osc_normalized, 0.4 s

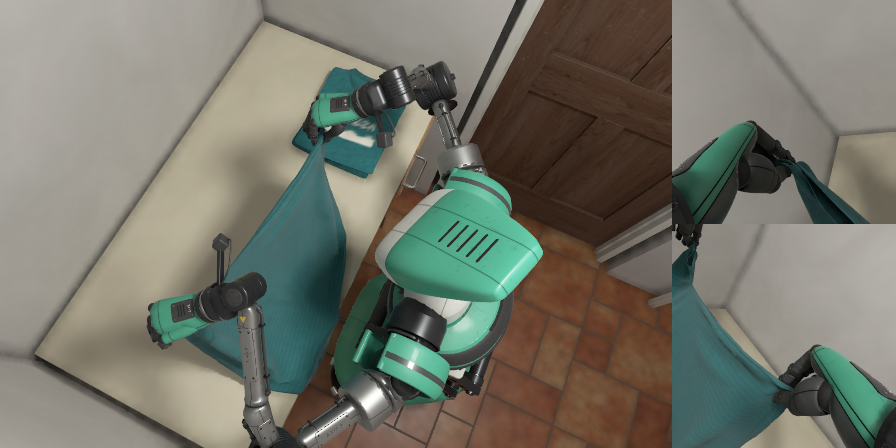R 411 -133 1266, 21 12 -97, 88 41 24, 0, tips 14 42 125, 21 53 126, 6 52 126, -12 47 121, -28 49 110. L 499 343 1248, 29 25 -92, -71 -59 -38, 0, tips 17 -47 122, 23 -55 127, 3 -46 125, -13 -47 122, -28 -49 109. Base. Camera 156 348 2187, 14 -33 -93, -90 -44 2

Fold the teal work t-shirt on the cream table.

[0.000, 0.000, 0.000, 0.000, 0.000, 0.000, 1.00, 0.000, 0.000, 0.000, 0.000, 0.000, 0.000, 0.000, 0.000, 0.000, 0.000, 0.000, 0.000, 0.000, 0.000, 0.000, 0.000, 0.000, 0.000, 0.000, 0.000, 0.000, 1.00, 0.000, 0.000, 0.000, 0.000, 0.000, 0.000, 0.000, 0.000, 0.000, 0.000, 0.000, 0.000, 0.000, 0.000, 0.000, 0.000, 0.000, 0.000]
